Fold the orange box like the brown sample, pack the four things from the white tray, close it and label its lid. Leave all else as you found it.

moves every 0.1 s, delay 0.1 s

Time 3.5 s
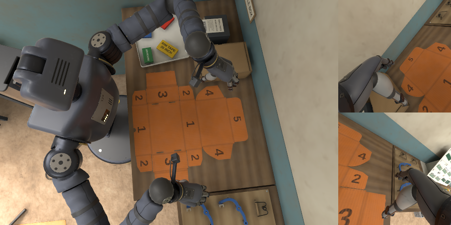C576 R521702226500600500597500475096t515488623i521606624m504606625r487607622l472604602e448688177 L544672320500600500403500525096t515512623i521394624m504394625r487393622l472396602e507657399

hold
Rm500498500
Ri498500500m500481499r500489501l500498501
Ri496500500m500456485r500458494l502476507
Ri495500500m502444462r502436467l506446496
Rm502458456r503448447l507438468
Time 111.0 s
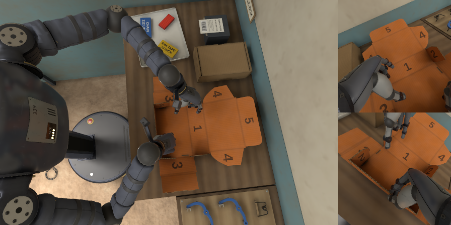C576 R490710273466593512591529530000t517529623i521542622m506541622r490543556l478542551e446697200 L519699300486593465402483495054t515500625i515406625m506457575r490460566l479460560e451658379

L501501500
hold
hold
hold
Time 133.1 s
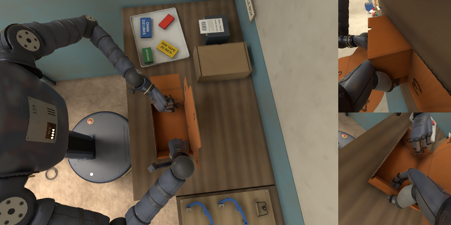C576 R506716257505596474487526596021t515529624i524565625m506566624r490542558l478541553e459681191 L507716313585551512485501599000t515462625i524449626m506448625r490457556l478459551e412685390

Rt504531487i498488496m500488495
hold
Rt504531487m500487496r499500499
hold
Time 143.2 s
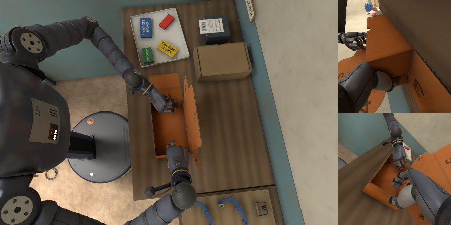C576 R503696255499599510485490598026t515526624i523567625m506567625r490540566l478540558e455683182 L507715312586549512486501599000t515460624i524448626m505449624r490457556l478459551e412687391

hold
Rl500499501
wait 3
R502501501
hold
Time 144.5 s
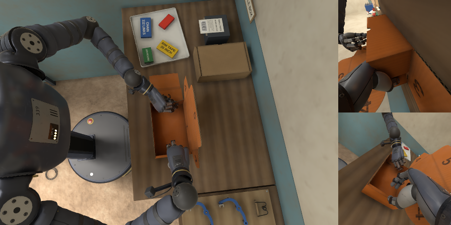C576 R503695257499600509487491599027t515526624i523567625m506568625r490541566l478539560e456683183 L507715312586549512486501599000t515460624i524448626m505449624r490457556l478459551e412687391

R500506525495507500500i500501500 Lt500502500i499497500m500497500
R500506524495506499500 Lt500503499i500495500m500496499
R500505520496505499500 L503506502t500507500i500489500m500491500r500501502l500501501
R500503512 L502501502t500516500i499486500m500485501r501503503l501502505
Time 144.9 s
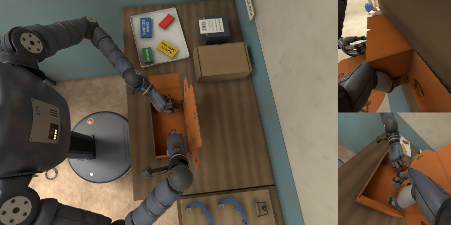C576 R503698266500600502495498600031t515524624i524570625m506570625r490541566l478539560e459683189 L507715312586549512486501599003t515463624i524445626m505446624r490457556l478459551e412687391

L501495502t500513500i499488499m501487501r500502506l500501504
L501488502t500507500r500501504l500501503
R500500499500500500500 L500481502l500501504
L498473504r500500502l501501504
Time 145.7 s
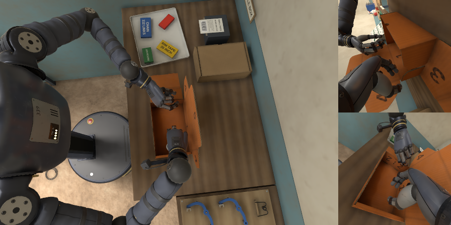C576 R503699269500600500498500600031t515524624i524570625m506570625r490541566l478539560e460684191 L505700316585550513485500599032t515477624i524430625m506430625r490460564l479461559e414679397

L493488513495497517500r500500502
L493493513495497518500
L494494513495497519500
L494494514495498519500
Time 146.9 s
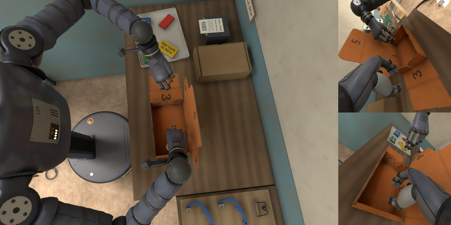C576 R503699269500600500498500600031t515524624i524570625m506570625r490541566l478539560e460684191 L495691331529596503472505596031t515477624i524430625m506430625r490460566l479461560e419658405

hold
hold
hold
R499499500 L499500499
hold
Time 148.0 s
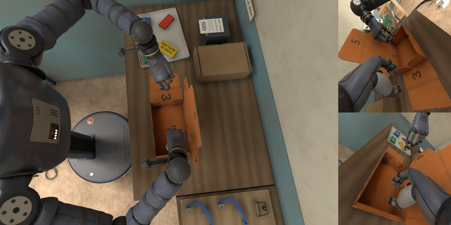C576 R503698269500600500498500600031t515524624i524570625m506570625r490541566l478539560e460684191 L495691331529596503472505596036t515481626i523423627m505436622r490460566l479461560e419658405

Lt500527497i494475496m501514462
Li495486496m501504475
Lm501502489
Lm500501493
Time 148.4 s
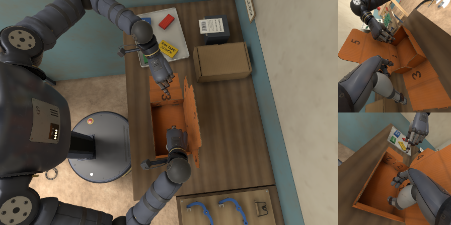C576 R503698269500600500498500600031t515524624i524570625m506570625r490541566l478539560e460684191 L495691331529596503472505596070t515511624i516396625m506455580r490460566l479461560e419658405

hold
R500502500 L499502501499500501500t500497501i499504501
R499510504500501500500 L499508509497498504500t500489501i499512501
R498519508500502500500 L498516517495497507500i500511500
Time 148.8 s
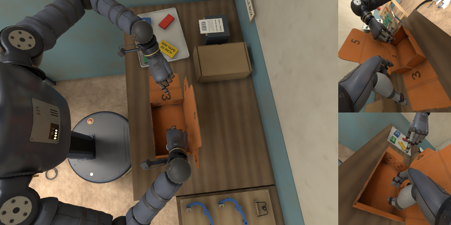C576 R503699269500600500498500600031t515524624i524570625m506570625r490541566l478539560e460684191 L495692331527596502472506596067t515510624i515400626m506456574r490460566l479461560e419659405

R497524511500503500500 L497521523494497510500t500488500i500508499
R497527512500503500500 L497524525493497511500t500491495i500508489
R497528512500503500500 L497524524493497510500t500489489i501512482
R498528511500503500500 L498524520494497509500t501488483i501510484
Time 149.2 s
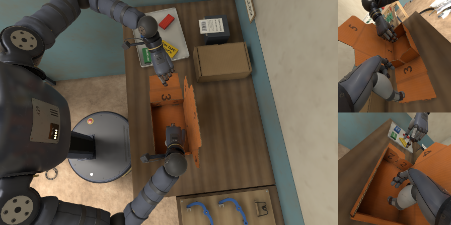C576 R502710274500600500502500600031t515524624i524570625m506570625r490541566l478539560e457688193 L493701341513599494466510594043t515494622i515416621m506456574r490460566l479461560e414659407

R498523508 L498524516496498507500t501490486i501502492
R499518504500501500500 L498525512498499505500t500495492i500502498
R499514502500501500500 L498524507499499502500t499499500
R500512500 L499523504t500494499i501509498m500500497r500500498l500499498
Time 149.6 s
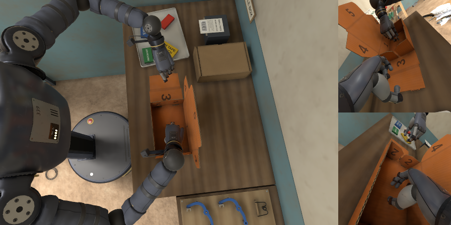C576 R501719277500600500505500600031t515524624i524570625m506570625r490541566l478539560e454692195 L492711347504599489463512592029t516483607i516423608m506456574r490460566l479461560e411662407

R500511500 L500522503500500500500t500499499i500501499m500501500r500500501l500499500
R500511500 L500520503i500499500m500500501r500500501
R500516499 L500513502r500500501l500500501
R500520499
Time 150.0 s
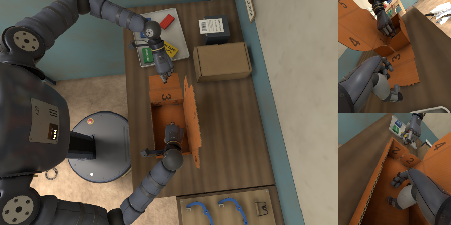C576 R501721277501600500505500600031t515523624i524569625m506570625r490541566l478539560e453692195 L491720348504599488463512592026t516482606i516425607m506457574r490460566l479460559e411665405

Li500499500
R500520498t501503500i499500500m500499500
Rt501508499i500498500m500497499r500500498l501501498
Rt501513498i499495499m500495499r500500497
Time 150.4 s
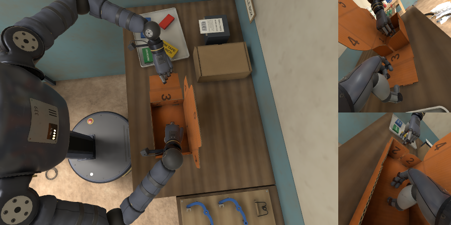C576 R501721278501600500505500600032t514522624i524568625m506570625r490541566l478539560e454692196 L491720348505599489463512592027t516482606i516424607m506456575r490460566l478461559e411666405

Rt502515497m500495498l501501497
Rm500497499r500500497l501500497
Rt502513498r500500497 L504502500
R500520498t501512498l500500498 L505502501
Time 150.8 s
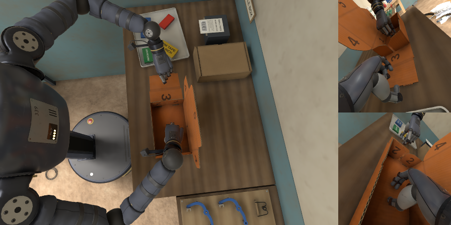C576 R501721277501600500505500600029t514523624i524569625m506565623r490540562l479540556e454692196 L491720348505599489463512592027t516482606i516424607m506456575r490460566l478461559e411666405

Ri499495500m500501501r500500497l500500498 L505502501
Rt501511499l500500498
Rt501510499i500496500r500501497l500501498
Rl500501498
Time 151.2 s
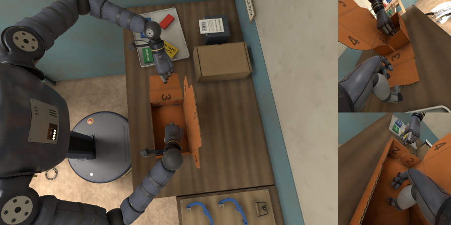C576 R501721277501600500505500600029t514522624i523568625m506566624r490540559l479540554e453693196 L491720348505599489462512592027t516482606i516424607m506456575r490460566l478461559e411666405

Rt501507500i500499500m500501501 L503502500
Rt501506500m500502501r500501500 L504507501
Rt501505500i499500500r500501501l500500501 L504513502
Rt501504500m500502500r500500503l500500503 L504515501
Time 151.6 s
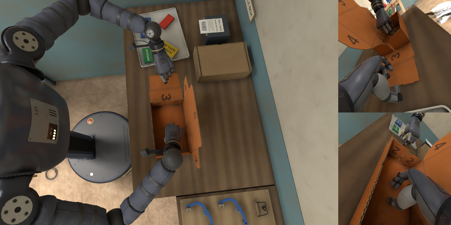C576 R501721277501600500505500600030t515523624i524568625m506567625r490542558l478541552e454692196 L492722349505599489462512592027t516482606i516424607m506456575r490460566l478461559e411666405

Rt501503500r500499503l501499503 L503513500500500501500
Rm500502500r500499503l501499503 L503510498
Rt501505500m499500500 L504507496
Rt501508499i500498500m500498499l500501500 L504506494
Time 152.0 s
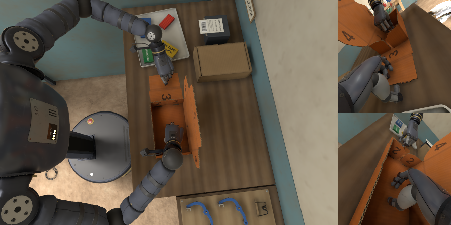C576 R501721277501600500505500600031t514522624i523568625m506568625r490541561l479540556e454692196 L492725348505599489462512592027t516482606i516424607m506456575r490460566l478461559e412668404

Rt502511499i500497500m500497499r500501498l500501498 L503506493
Rr500500497 L503506492
Rr500500497l500501498 L503506492t501500500
Rt501510499r500501497l500501498 L503505491
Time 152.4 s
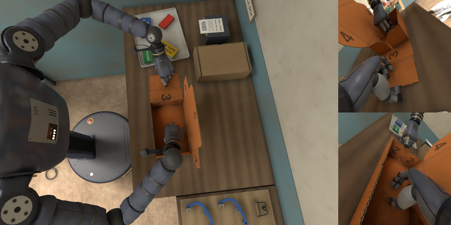C576 R501721277501600500505500600029t514522624i523568625m506566624r490541560l479541554e454692196 L493725347505599490462511592029t515484607i516424607m506456575r490460566l478461559e413669403

Rt501508499i500499500m500501501 L503505490497501500500
Rt501507499m500502501r499501499 L503502490496501499500e500501500
Rt501505499i500501500r499500501l501499501 L502500491494500499500t502496499
Rt501505500m500502500r500499503l501499502 L503496491491500498500
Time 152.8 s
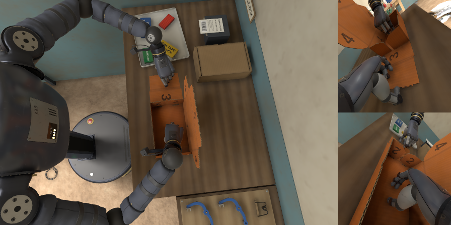C576 R501721278501600499505501600031t514521624i523567625m506567625r490542557l478541552e454693196 L493725346506599487463514592031t515486608i516424607m506456575r490460566l478461559e413669403

Rt501507500i500501501m500501500l501499503 L503493490489500497500t503494498
Rt501511499i500499500m500499500r500500501l500500501 L502490488487500496500t503493497
Rt502514498i500498500m500497499r500501498l500500499 L502489487485500495500t503491496
Rl500500498 L503488486486500495500t503491495
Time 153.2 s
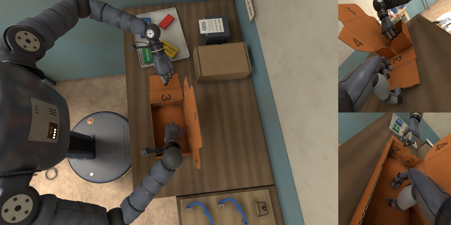C576 R501721277501600499505501600031t513520624i523565624m506567624r490541560l479540555e454693196 L493721345511596473464530589032t515487609i516424607m506456575r490460566l478461559e410670404

Rt503512499m500499500r500501497l500501498 L504487486488500496500t503491495
Rt503508499i500503501m500501500l500501498 L504487486491500497500t502493496
Rt502504501i500505502m500502501 L503488488494500499500
Rt502503501m500503501r500500501l501500501 L501494500
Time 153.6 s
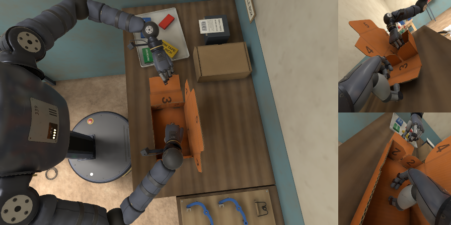C576 R501721277501600498505502600023t513525623i523562623m506565624r490543557l478541552e454692196 L493714342517590459467544583024t517479605i516424607m506456575r490460566l478461559e407672404

Rt502502501i501506502r500499502l501499502 L500501514500500501500t501500500
Rt502500501m500503501r500499503l501499503 L500512519506499503500t500502501
R499520500i501506501r500499503l500499503 L501522516513499505500t499505502
Rt502499501r500499503 L502527509516500507500t498505502e511492501
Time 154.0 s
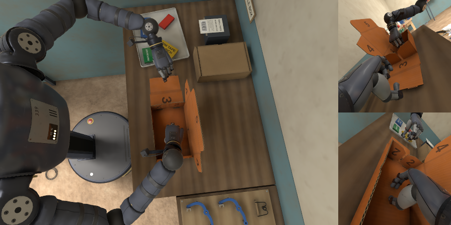C576 R501721277501600499505501600023t513526623i523563624m506567624r490542559l479540554e454693196 L492716346514592464465539585023t518478604i516424607m506456575r490460566l478461559e406670405

R499520500r500499503l500499502 L503526506515500507500
Rt502499501l500499502 L503516503510500504500
Rr500500502
L502502501
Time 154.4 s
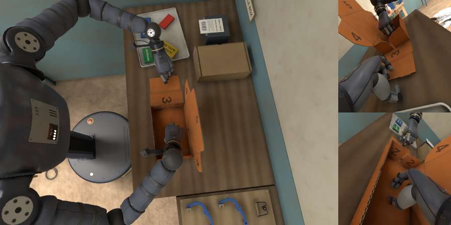C576 R502721277501600499505501600025t513525623i523564624m506567624r490540563l478539557e454693196 L492724349507598481463521591027t516482606i516424607m506456575r490460566l478461559e410668404

R499520499l501500501 L503502500
Rr500500501 L503502499
L503501494504500502500
L503501490508500504500
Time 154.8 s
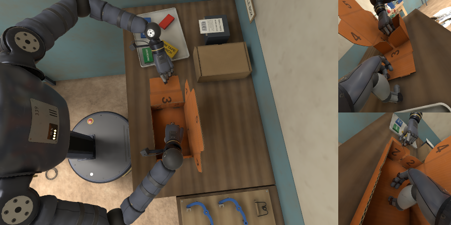C576 R501721277501600499505501600026t513525623i523565624m506567624r490541564l479539558e454693196 L492724349507598481463520591027t516482606i516424607m506456575r490460566l478461559e410669404

L503504491506500503500
L503508495
L503509496
L503506495
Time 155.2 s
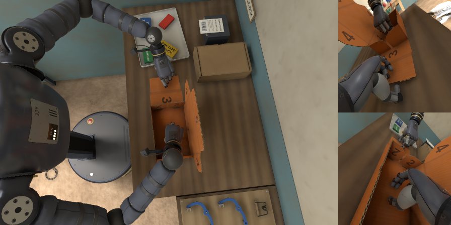C576 R501721277501600499505501600026t513525623i523565624m506567624r490541564l479539558e454693196 L492725346504599488462512592027t516482606i516424607m506456575r490460566l478461559e413668404

L503506493
L503506493500500501500
L503506493
L503506493
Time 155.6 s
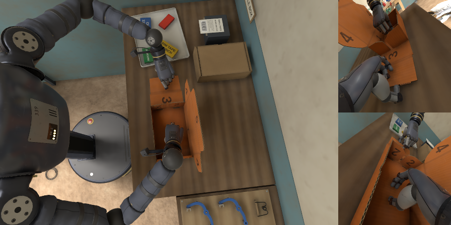C576 R501721277501600499505501600026t513525623i523565624m506567624r490541564l479539558e454693196 L493726343504599489462511592028t516482606i516424607m506456575r490460566l478461559e414669403

L503506492t501500500
L503506491
Rt502501501 L502505491497500500500
L502503491496500499500
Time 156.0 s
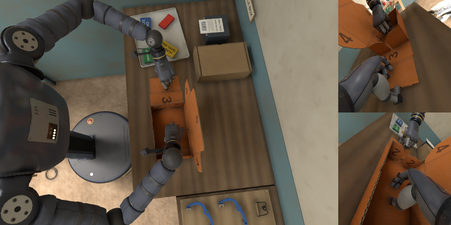C576 R501721277502600499505501600027t513524623i523565624m506567624r490541564l479539558e454693196 L493725342505599490462511592030t515485607i516424607m506456575r490460566l478461559e415669402

Rt502502500i500504501r500500499l500500499 L502501491495500499500t502497499
L503498491493501499500t502496499
L503495491490501497500t503494498
Rt503506500i500503501m500501500r500500499l500501499 L503492490488500496500
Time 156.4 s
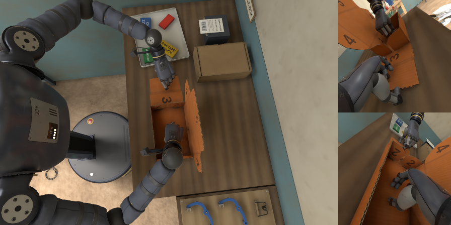C576 R501721278501600499505501600027t513523623i523564624m506567624r490541563l479539557e454693196 L493724342507598483463518591032t515487608i516424607m506456575r490460566l478461559e413670403

Rt503508500i500502501m500500501r500500497l500501498 L502490488486500495500t503492497
L502489486485500495500t503491496
Rr500500497l500501498 L503489485487500496500t503491496
Rm500501500r499501497l500501498 L504489485489500497500t503492496
